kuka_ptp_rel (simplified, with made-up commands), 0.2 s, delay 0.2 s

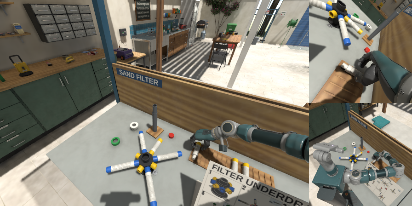R joints 82 72 -113 91 122 -32 -57, 499 -319 65, 0 0 -100, 63 78 0, 30, tips 15 25 124, 24 70 125, 7 69 126, -10 40 66, -22 39 59. Torso joints 810. Base. Camera 138 -18 685, 79 -11 -61, -14 -99 0

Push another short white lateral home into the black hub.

PTP_REL {A1 -2.28, A2 -0.89, A3 0.82, A4 -1.36, A5 1.38, A6 0.97, A7 -1.99}
GRIP(30.2)
